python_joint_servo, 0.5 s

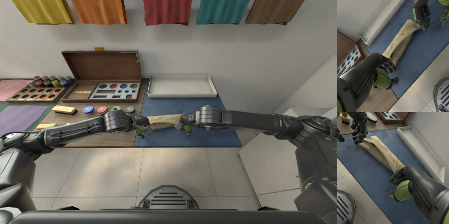R joints 70 43 -85 126 -133 75 -115, 401 -82 836, -11 1 -99, 93 35 -10, 22, tips 15 28 124, 21 66 125, 4 66 125, -13 66 122, -28 68 109. L joints 57 49 -72 131 42 -80 61, 390 120 834, -9 0 -100, -95 31 8, 22, tips 15 -28 124, 21 -66 125, 4 -66 126, -12 -66 122, -28 -68 109. Torso joints 362. Base. Head 0 49. Camera 100 0 1328, 66 0 -75, 0 -100 0
right.servo_j([1.219, 0.758, -1.475, 2.204, -2.329, 1.307, -1.999])
right.gripper.move(0.022)
right.move_thumb(0.015, 0.028, 0.124)
right.move_index(0.021, 0.066, 0.125)
right.move_middle(0.004, 0.066, 0.125)
right.move_ring(-0.013, 0.066, 0.122)
right.move_little(-0.028, 0.068, 0.109)
left.servo_j([0.999, 0.857, -1.260, 2.293, 0.733, -1.398, 1.056])
left.gripper.move(0.022)
left.move_thumb(0.015, -0.028, 0.124)
left.move_index(0.021, -0.066, 0.125)
left.move_middle(0.004, -0.066, 0.126)
left.move_ring(-0.012, -0.066, 0.122)
left.move_little(-0.028, -0.068, 0.109)
torso.move(0.362)
base.move(0.000, 0.000, 0.000)
head.move(0.002, 0.850)

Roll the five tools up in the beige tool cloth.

right.servo_j([1.297, 0.781, -1.416, 2.204, -2.155, 1.350, -2.049])
right.move_middle(0.004, 0.065, 0.125)
right.move_little(-0.027, 0.068, 0.109)
left.servo_j([1.075, 0.871, -1.193, 2.288, 0.910, -1.455, 1.017])
left.gripper.move(0.023)
left.move_thumb(0.015, -0.027, 0.125)
left.move_index(0.021, -0.065, 0.126)
left.move_middle(0.004, -0.065, 0.126)
left.move_little(-0.027, -0.067, 0.109)
